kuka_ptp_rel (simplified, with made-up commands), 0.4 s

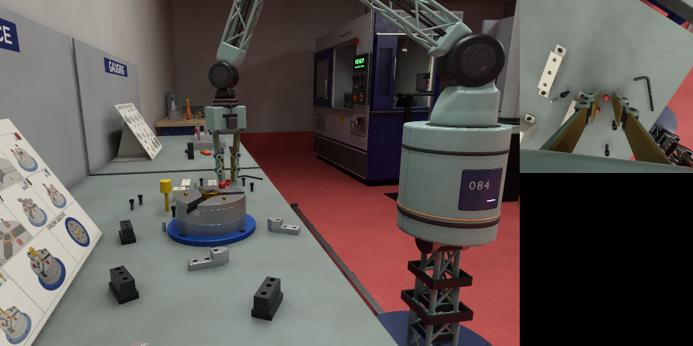R joints 111 48 110 0 22 50, -230 -685 28, 0 0 -100, -33 94 0, 33. Torso joints 219. Camera 977 -755 307, -96 15 -22, 15 99 -1

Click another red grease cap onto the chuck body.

PTP_REL {A1 -0.05, A2 0.23, A3 -0.21, A4 0.00, A5 0.10, A6 0.04}
GRIP(8.0)
